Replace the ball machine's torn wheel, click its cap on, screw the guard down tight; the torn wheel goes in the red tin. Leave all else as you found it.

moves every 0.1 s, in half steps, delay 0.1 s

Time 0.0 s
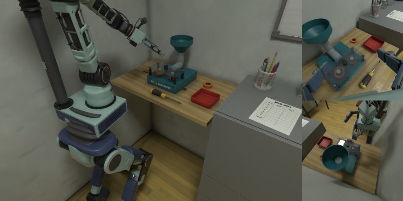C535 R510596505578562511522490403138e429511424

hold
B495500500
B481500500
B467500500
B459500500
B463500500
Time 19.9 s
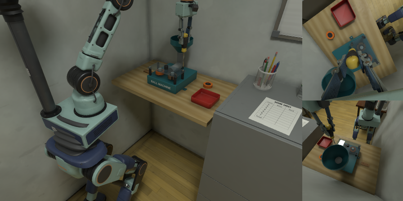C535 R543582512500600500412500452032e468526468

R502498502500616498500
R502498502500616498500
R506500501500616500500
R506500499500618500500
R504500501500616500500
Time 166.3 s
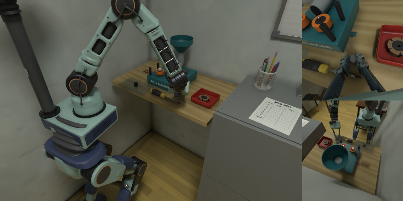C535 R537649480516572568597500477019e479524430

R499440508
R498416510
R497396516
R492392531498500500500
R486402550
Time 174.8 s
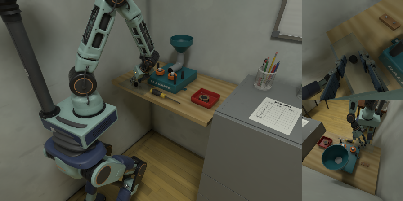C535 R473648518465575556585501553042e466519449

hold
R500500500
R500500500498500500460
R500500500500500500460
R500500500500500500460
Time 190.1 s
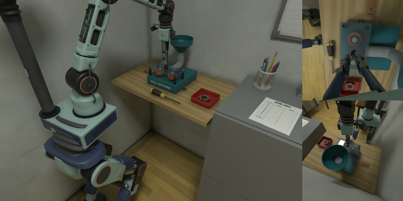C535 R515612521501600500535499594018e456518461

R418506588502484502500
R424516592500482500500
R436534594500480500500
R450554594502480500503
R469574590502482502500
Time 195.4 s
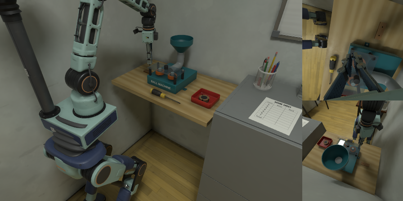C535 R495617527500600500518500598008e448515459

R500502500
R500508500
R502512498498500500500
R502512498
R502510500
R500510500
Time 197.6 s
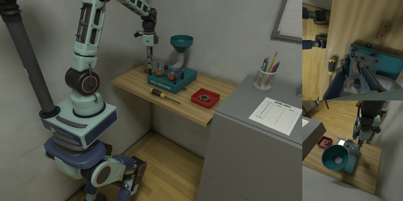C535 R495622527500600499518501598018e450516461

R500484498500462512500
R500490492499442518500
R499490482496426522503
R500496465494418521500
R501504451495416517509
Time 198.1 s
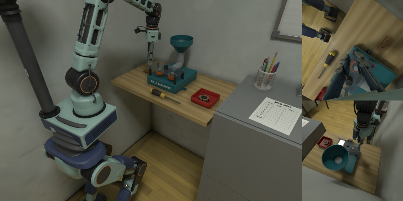C535 R495616525489599496477502597018e454517461

R502508443494414511500
R503508442492412509506
R502508443484416509500
R502510447475420512506e518512512
R500520457465420512500
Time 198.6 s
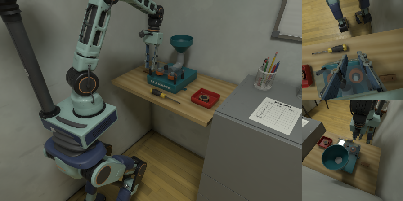C535 R496618510488597477414502551032e457518459

R504530466460420509506
R502538476459422502500
R504542480462422497504
R503544482465420491500
R503546482470422488500
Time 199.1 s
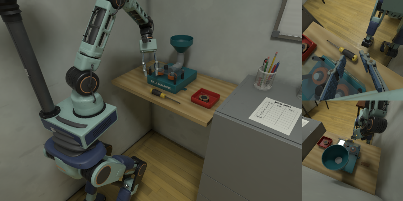C535 R497626501513582444402501479048e460523470

R503542486476430487500
R502536488484440489500
R501526494490454490500
R500518498493468493500
R500510500496484497500
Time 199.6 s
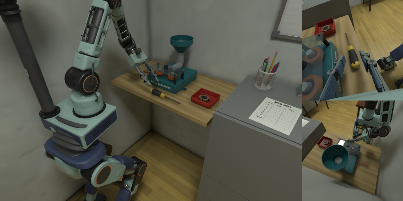C535 R497637497555566450432501426048e454524475

hold
hold
R510516492
R519534485
R521544484
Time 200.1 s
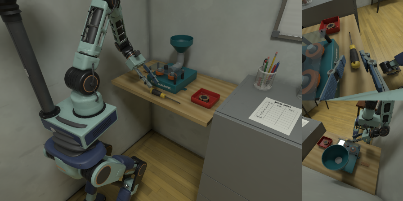C535 R498639497560565453438500422048e454524476

R517544485
R512538488e523522517
R510530492
R505516497500500500500
hold
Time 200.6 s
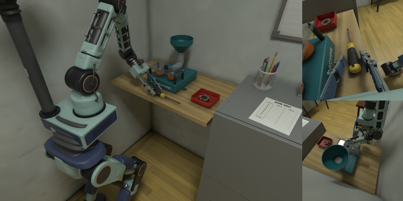C535 R503650493560565452438500422048e459529481

hold
R500500500500500500460
R500500500500500500460
R500500500500500500460
R500500500500500500466
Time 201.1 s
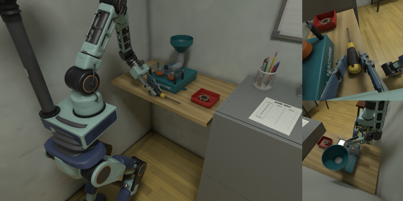C535 R503650493560564452438500422034e459530481

hold
hold
hold
hold
R500478500
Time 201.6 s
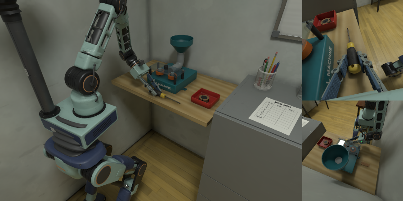C535 R503650493560564452438500422032e459530481

R500454500502500502500
R505424497514502515500
R513402498525504529500
R531376520535508541500
R550356548542510549500
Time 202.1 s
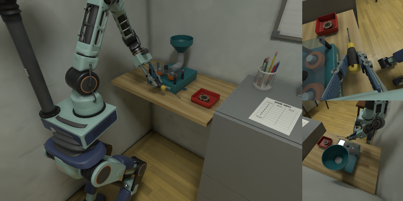C535 R505632493548579461436500423032e453518464

R566352559546514549500
R572358558546516547500
R580368552548520546500
R585378544551524544500
R587396533555526543500
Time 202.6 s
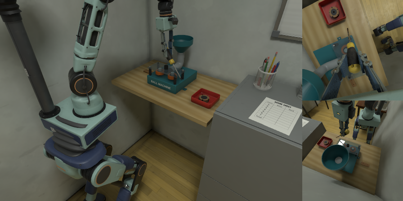C535 R523594508503600497425500434032e456514448

R587412523555528541500e608556476
R578438508554528537500
R564466498551526532500
R541492489539520522500
R525508486526514513500
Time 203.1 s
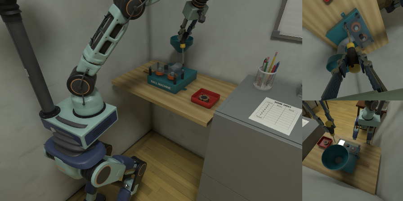C535 R543576511476585546411500454032e480526441

R510512492513506507500
hold
hold
R500500500
R500502498
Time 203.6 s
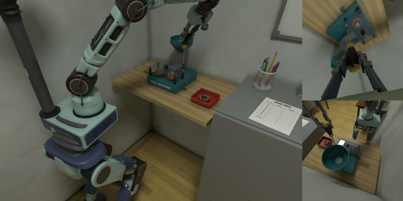C535 R545578510474580554410500457032e482527436

R503512496
R503524496
R500526500498500500500
R500518502
R499514504
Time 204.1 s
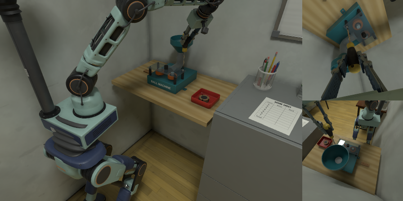C535 R545582509475580554410500457032e482528436

R499512504500500500508
R499508504
R500506502
hold
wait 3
R500506500494500497500
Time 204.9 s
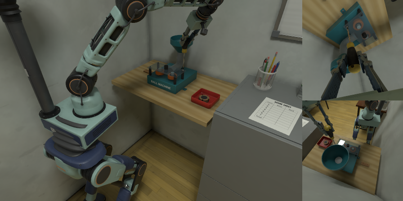C535 R545583510475580554410500457033e482528436

R500504502483500493500
R500504502476500489500
R501504504474500487500
R502504502472500487500
R502506502472500487500
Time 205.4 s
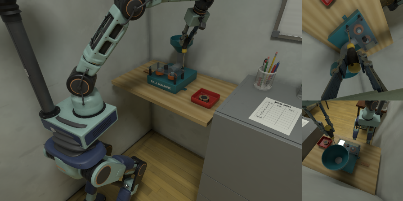C535 R544583511480589541410500457033e480527441

R501506504474500487500
R502506502474502485500
R502506502474502485500
R502506502472500487500
R502506502472500487500
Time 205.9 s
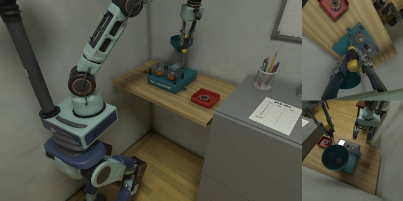C535 R544583511491598519409500458033e478526450

R501506504472500487500
R501504504480500488490
R504504503489500494500
hold
hold
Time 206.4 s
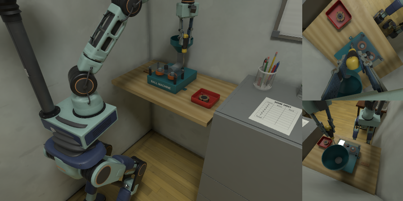C535 R543583512499600500409499458032e476528458

hold
hold
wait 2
R500494500
R500488500
R500482500
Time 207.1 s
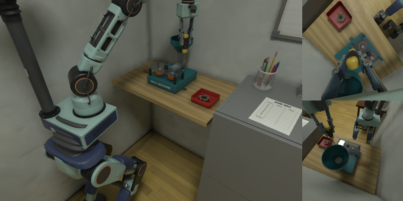C535 R544583512500600499409500458032e476528458

R498482500
R500482500504500503500
R500484498506500503500
R500490498504500503500
hold
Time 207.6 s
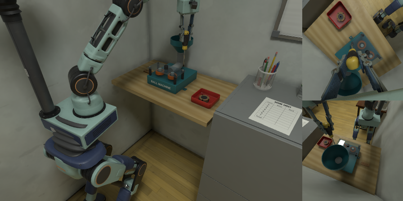C535 R544578512499600501409499458032e477528458

hold
hold
R500512498
R500524498
R500524498
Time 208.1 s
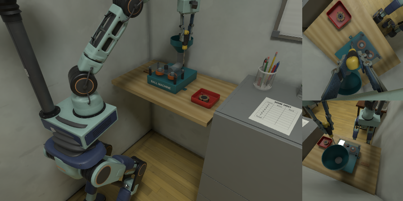C535 R544579512498600502410499457032e477528458

R500518500
R500514502
R500512502502500500508
R500508502500500500500
hold
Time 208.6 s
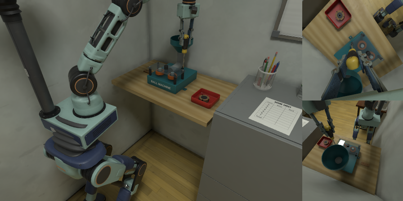C535 R544584512498600502409499458032e477528457

hold
hold
hold
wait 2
R500504500498500500500
R500502502496500497500
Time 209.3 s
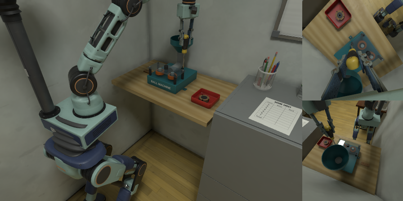C535 R544584512498600502409499458032e477528457

hold
R500502500496500497490
R502504498498500498500
hold
hold
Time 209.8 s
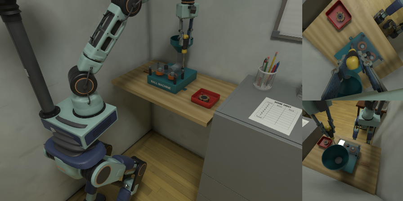C535 R543584512499600500409499458032e476528458

hold
hold
hold
hold
hold
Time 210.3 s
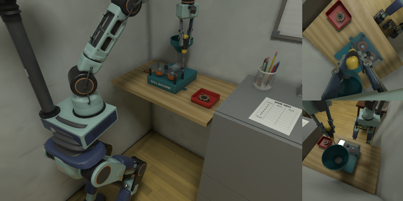C535 R543584512499600500409499458032e476528458

hold
R502504500500520498500
R502504500500558498500
R501504504498584498500
R501504504498592498500
R501506504498594498500
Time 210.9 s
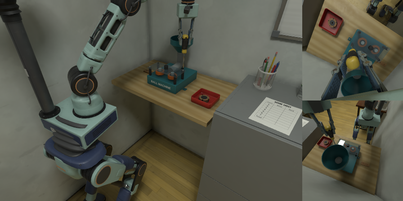C535 R543584513500600500400500501032e475527459

R502506500500594498500
R506506501500594500500
R506506499500594500500
R504506501498594500500
R502504500498594498500
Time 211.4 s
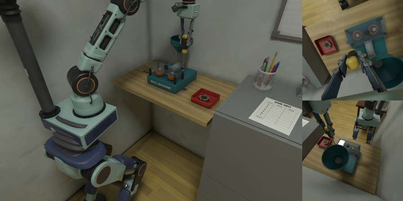C535 R544584513499600500436499577032e474528462

R504504501498594500500
R504504501498596500500
R504504501498594500500
R500504500498594498500
R500504500498592498500
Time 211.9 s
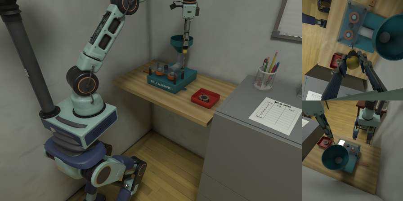C535 R545584513498600500517500599032e473529465

R502506500498594500500
R502506500498596500500
R502506500498594500500
R498504500498592498500
R501504496500592500500
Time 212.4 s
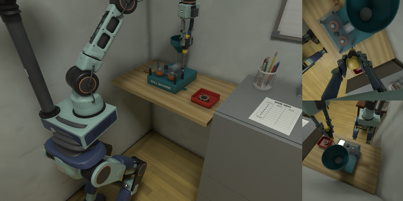C535 R545584512498600500586501551032e472529468

R500504498500592500500
R500504498500564500500
R500504502498526500500
hold
R502504502
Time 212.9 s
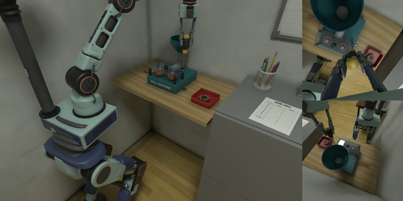C535 R545584512499600500600501499032e470529469

R500500500
R500490500
R502480500500496500500
R502482502500460500500
R499492506500416500500
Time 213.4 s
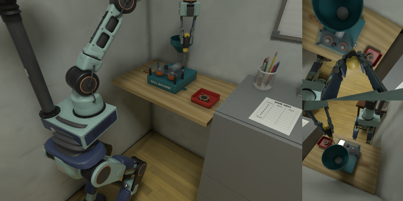C535 R545581512498600500600502504032e471529470

R497498506500392500500
R497498506500384500500
R498500502502384500500
R500500502502384502500
R497500504500384502500
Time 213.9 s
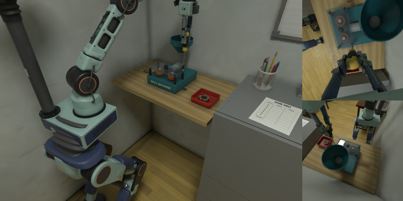C535 R544581513499600499550501587032e472529468

R495502505498384500500
R494500501500384500500
R492498499500384500500
R498500500500384502500
R496500499500382502500
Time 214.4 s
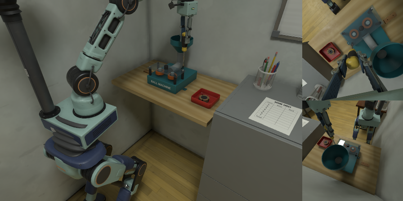C535 R543581514501600499446501584032e472528465

R498500498500382502500
R497498495500386500500
R496500497500384500500
R497500495500382500500
R499500496500384500500
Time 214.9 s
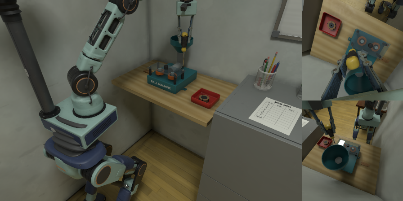C535 R542581513501600500400501491032e473526460

R501500496500384502500
R503500494500384502500
R501500496500384500500
R503500496500382500500
R502498498500386500500
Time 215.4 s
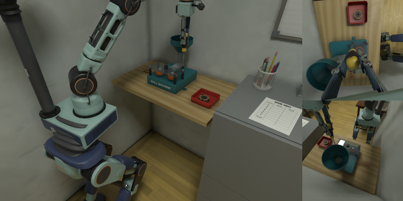C535 R543581512501600501462501408032e475526456

R502500498500424500500
R500500500500468500500
hold
hold
R504506499500500502500
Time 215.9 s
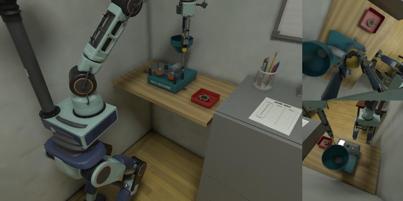C535 R543581512500600501506501400032e477527455

R504512503498500502500
R502518502
R498516500500508500500
R498510500502548498500
R500508502500592500500
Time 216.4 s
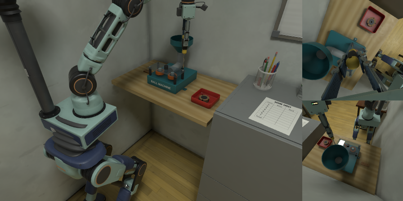C535 R543584511500600501499501400032e477528455

R499508504500612500500
R499508504500616500500
R501508504500618500500
R501508504500618500500
R501508504500618500500
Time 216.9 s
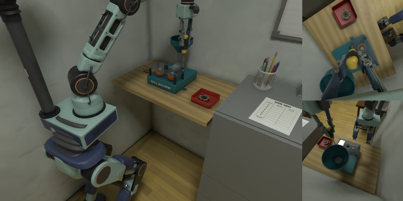C535 R543584512500600500414500449032e475527458

R503508505500618500500
R503508505500620500500
R501508504500618498500
R502508502500616498500e491496502
R502508500502618498500e495496505
